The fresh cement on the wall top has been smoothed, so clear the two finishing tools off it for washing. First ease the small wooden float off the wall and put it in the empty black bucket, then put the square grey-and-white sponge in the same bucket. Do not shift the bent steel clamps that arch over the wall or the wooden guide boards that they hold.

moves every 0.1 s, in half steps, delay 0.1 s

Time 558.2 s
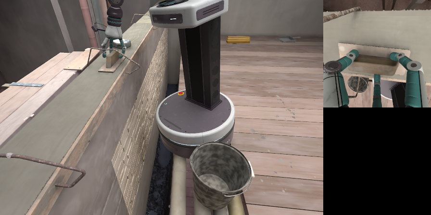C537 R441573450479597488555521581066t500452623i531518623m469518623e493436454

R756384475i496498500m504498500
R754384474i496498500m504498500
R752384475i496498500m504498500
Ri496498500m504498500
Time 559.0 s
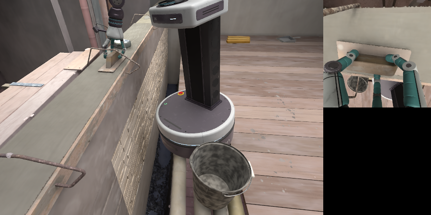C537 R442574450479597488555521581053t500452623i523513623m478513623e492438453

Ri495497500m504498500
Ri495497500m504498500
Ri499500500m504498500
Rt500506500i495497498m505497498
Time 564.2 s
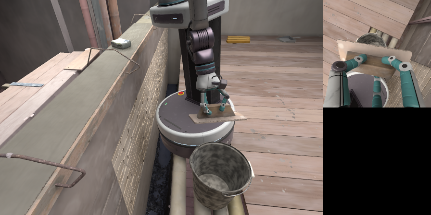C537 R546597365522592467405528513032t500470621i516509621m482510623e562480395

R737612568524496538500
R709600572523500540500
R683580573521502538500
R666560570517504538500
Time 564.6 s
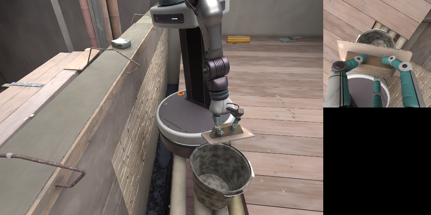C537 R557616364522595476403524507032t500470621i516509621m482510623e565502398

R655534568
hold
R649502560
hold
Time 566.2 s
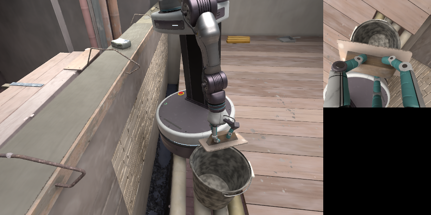C537 R555628367520596481403522507032t500470621i516509621m482510623e564511398

R645544546e512580514
R645542543e514580515
R644538540e516578517
R644534540e518574516
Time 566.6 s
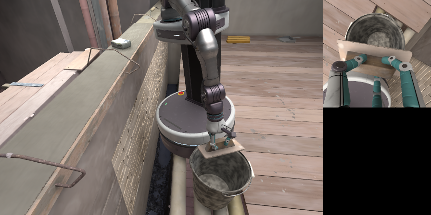C537 R556639368520596483403521507032t500470621i516509621m482510623e563522398

R645532539e520574517
R644530536e521572515
R643532535e523576516
R643530535e524574514
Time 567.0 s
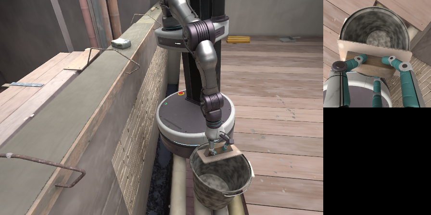C537 R556647368519597483403521508032t500470621i516509621m482510623e562531398

R643520535e527564514
R642506532e528550515
hold
hold
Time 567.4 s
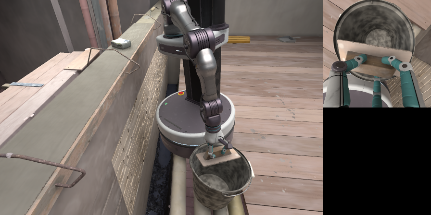C537 R556653369519597484402520508032t500470621i516509621m482510623e562537397

hold
hold
R648488522
R655488514497508531500
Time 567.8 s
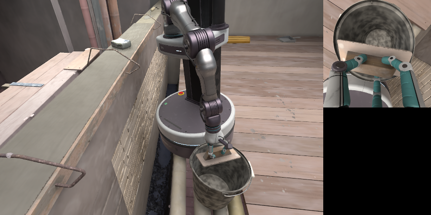C537 R556653369519597484402521508032t500470621i516509621m482510623e562537397

R657490511499508532500
R652492515
R640492524
hold
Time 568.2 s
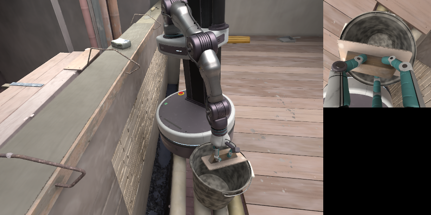C537 R561652364520597484403521508032t500470621i515509621m482510623e564540399

hold
hold
R595490532
hold
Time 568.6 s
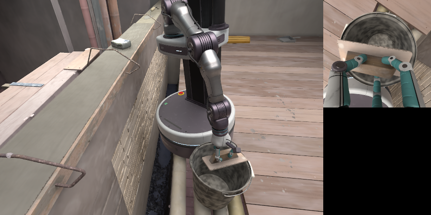C537 R559652364519597485402521508032t500470621i515509621m482510623e563540399

R611490530498508534500
hold
hold
hold
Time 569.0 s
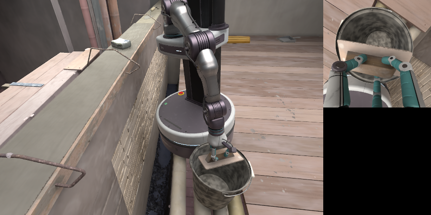C537 R558652365519597486402520508032t500470621i515509621m482510623e562539398

R625498524
R625506524e515544514
R624518526e516554512
R624528526e516564512
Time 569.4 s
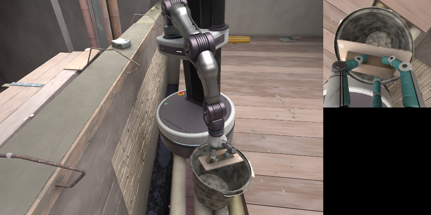C537 R558654365519597486402520508032t500470621i515509621m482510623e562541398

R625536524e517574515
R625544522e519584519
R624548523e520590521
R622542522e521584520
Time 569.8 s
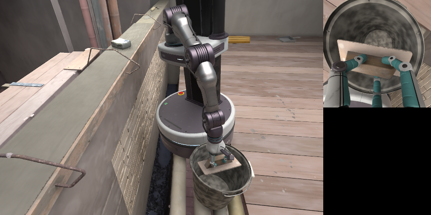C537 R558666365518597487402519508032t500470621i515509621m482510623e561553399

R621534520e525576517
R621534520e526578518
R621532520e529576518
R620534521e528580519
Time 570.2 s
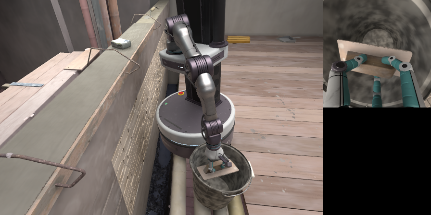C537 R558676365518597487402519508032t500470621i515509621m482510623e560562398

R620530521e531576519
R620532521e533578520
R619532520e534580521
R616532521e534580521
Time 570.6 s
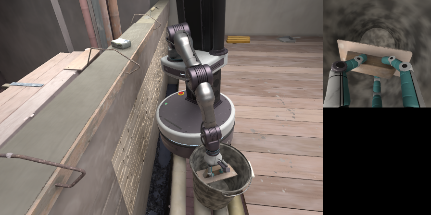C537 R559684365518597487402519508032t500470621i515509621m482510623e560569398

R616526521e537574520
R617526519e539574521
R615528518e539580521
R611532518e540582522
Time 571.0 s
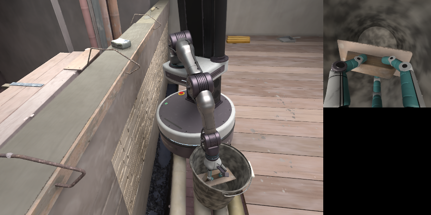C537 R560693365517598487402518508032t500470621i515509621m482510623e559578398

R608532519e540582522
R604532518e540580522
R599530518e540578522
R597526517493506526500e540574519
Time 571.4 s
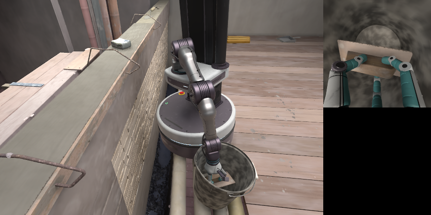C537 R561702366516598487402517509032t500470621i516509621m482510623e559587398

R599516518e543564517
R599508518e545556518
hold
hold
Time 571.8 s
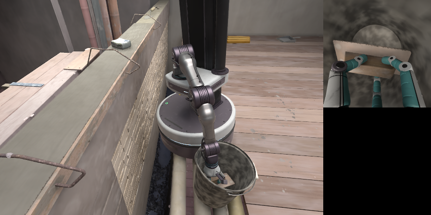C537 R561707366516598486402517508032t500471621i516509621m482510623e558592397

hold
hold
hold
hold
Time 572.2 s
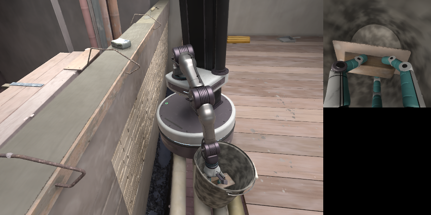C537 R561707366516598486402517508032t500471621i516509621m482510623e559593397

R597490517
R597494517e545546522
hold
hold
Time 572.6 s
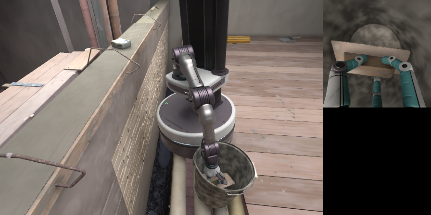C537 R561708366516598486402517508032t500471621i515509621m482510623e558593397

R598488515
hold
hold
hold
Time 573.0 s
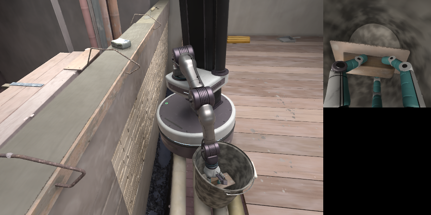C537 R561708366516598486402517508032t500471621i515509621m482510623e559593397

Ri485491492m518490490
Rt500498501i495497497m508495495
Rt500495502i509505501m494503500
Rt500493502i515509502m487507500
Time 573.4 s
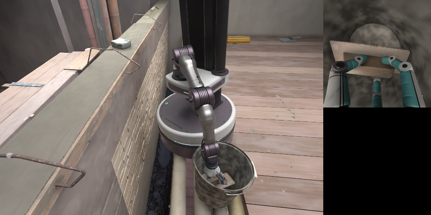C537 R561708366516598486402517508033t500470622i516509621m481511623e559593397

Ri516509501m487508500
Ri510506501
Rm496502500
hold
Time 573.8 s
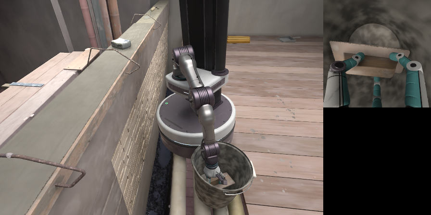C537 R561708366516598486402517508058t500464623i531518623m469518623e558593397

R597482517
R598468515
R600450516493504526500
R603432515493502526500
